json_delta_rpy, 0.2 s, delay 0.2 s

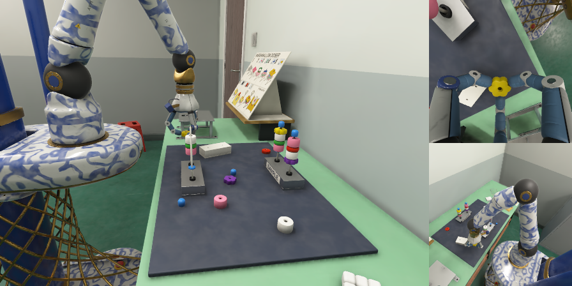R 376 86 89, 0 0 -100, -43 90 0, 32, tips 0 -24 132, 21 12 132, -21 12 131. Base. Camera 361 -712 353, 14 93 -35, 99 -14 2

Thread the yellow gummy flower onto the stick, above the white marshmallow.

{"arm": {"position": {"x": 3.4, "y": -34.9, "z": 27.8}, "rotation": {"roll": 0.1, "pitch": 0.1, "yaw": 1.4}, "grip": 0.12}}
